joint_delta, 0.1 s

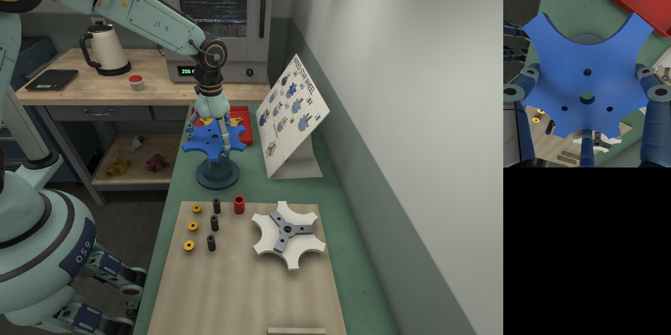R joints -32 26 95 -3 55 30, 439 267 159, 0 -1 -100, 100 5 0, 127, tips 0 -71 148, 61 37 148, -62 36 148. Torso joints 315. Base. Camera 539 -347 631, 2 72 -70, 100 0 3

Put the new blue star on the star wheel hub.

R500502505500494496486t500545498i441467491m558463490 B500500500
